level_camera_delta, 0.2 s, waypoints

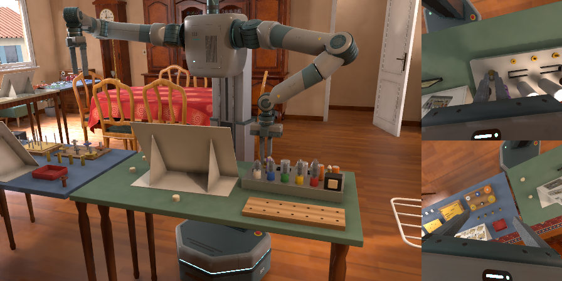R -632 158 1681, 0 100 0, 64 0 -77, 128. L 223 522 1380, 0 100 0, 92 0 -38, 15. Base. Camera 1394, -1 29 96, 100 2 0

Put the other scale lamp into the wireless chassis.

R500500500500500500500 L499499499500500500542 B500500500
